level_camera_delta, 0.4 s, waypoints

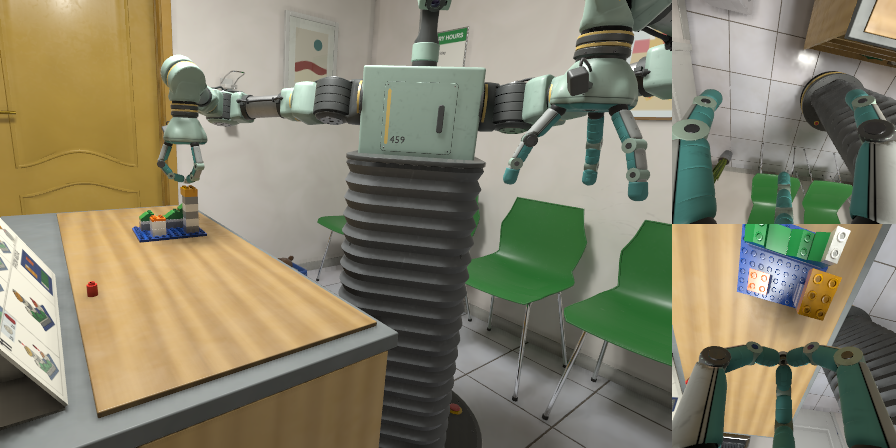R -347 143 938, 1 100 -1, 94 -1 33, 10, tips 0 -14 132, 11 6 133, -11 6 132. L 325 48 527, 0 100 0, -97 0 22, 142, tips 0 82 147, 71 -41 147, -71 -41 147. Base. Camera 298, 1 23 97, 100 -6 0

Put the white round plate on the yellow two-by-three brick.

R479500553501501500490t500502498i496497497m504498497 L500500500 B500500500
